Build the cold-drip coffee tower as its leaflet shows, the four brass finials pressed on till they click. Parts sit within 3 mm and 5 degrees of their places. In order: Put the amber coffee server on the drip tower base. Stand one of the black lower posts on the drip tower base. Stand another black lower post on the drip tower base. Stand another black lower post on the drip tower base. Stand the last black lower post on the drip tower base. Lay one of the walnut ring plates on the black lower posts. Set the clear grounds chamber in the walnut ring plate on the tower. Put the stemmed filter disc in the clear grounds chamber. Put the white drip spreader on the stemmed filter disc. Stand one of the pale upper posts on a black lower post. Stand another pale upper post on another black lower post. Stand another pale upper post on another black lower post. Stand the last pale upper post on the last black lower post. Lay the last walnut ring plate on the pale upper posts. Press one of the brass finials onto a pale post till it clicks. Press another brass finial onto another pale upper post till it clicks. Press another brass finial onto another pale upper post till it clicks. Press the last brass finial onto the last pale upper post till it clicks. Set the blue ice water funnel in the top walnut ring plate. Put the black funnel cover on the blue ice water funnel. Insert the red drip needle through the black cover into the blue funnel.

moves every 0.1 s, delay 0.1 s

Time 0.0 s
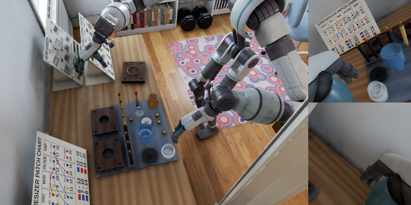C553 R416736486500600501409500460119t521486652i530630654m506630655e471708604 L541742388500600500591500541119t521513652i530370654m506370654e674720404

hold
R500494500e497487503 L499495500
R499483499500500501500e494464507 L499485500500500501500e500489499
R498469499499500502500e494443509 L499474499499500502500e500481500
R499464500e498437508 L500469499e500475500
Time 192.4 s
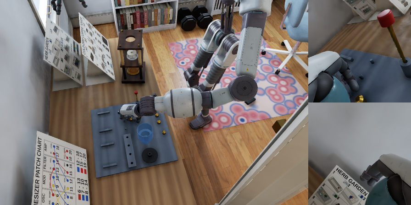C553 R392677541500600501409500460119t521486652i530630654m506630655e461649654 L467791436496600501595504468013t524465633i526418635m509445593e602712429

Li500504500
Lt500499500i500504500
Lt500499500i501504500
Lt500498500i500504500
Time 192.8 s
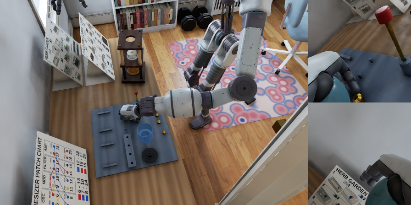C553 R392677541500600501409500460119t521486652i530630654m506630655e461649654 L466792436496600501595504468008t524463633i526423635m509446593e602712429

Lt500497500i500504500
Lt500498499i500502499
Lt501492496i501508496m500500497
L500498500t502486493i503513493m500501496
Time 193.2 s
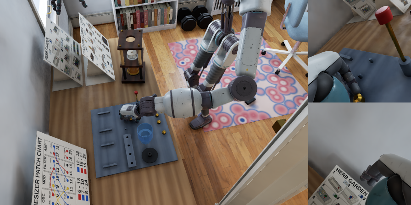C553 R392677541500600501409500460119t521486652i530630654m506630655e461649654 L466791436496600501595504468006t524461633i527425635m509446593e602712429

L500494500t502485493i503514492
L500486499t502484493i503515492m500500496e502492494
L500481500m500500496e503489493
L500481500m500500496
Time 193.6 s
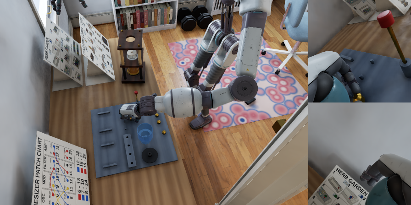C553 R392677541500600501409500460119t521486652i530630654m506630655e461648654 L466788436496600501595504469004t524460632i527426634m509446587e603710427

L501486501m500500496
L501493500
Lm500500496
hold
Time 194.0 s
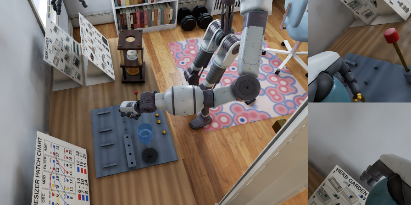C553 R392678541500600501409500460119t521486652i530630654m506630655e461648654 L467783436496600501595504469004t524460632i527426635m509446583e603708426

Lm500499497
hold
L500494503
L499484509
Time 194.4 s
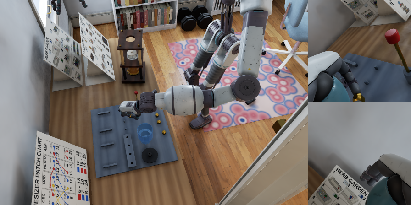C553 R392677541500600501409500460119t521486652i530630654m506630655e461648654 L467782436496600501595504468004t524460632i527426635m509445580e603708426

L498470517
L497459525
L496453529
L496452532
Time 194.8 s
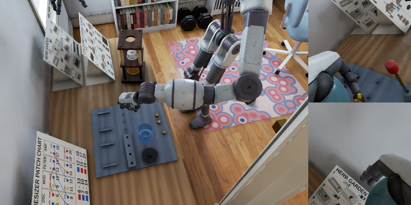C553 R392677541500600501409500460119t521486652i530630654m506630655e461648654 L465768445496600501595504469004t524460632i527426635m509445579e604705424

L496453533
L495454534
L495455535
L496456537
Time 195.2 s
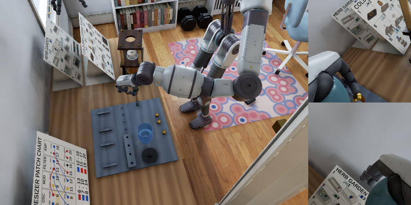C553 R392677541500600501409500460119t521486652i530630654m506630655e461648654 L463749459496600501595504469004t524460632i527426635m509445579e600702422

L495456538
L495458539
L494460541
L494461542
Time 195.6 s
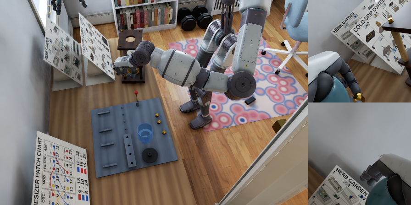C553 R392677541500600501409500460119t521486652i530630654m506630655e461648654 L462732474496600501595504469004t524460632i527426635m509445579e592701423

L494463544e469495506
L494465545
L494468547
L493470549
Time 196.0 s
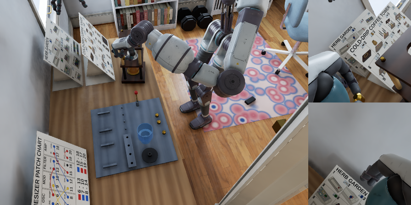C553 R392677541500600501409501460119t521486652i530630654m506630655e461648654 L459718492496600501595504469004t524460632i527426635m509445579e579699427

L493474550
L493477552
L493482554
L493487556
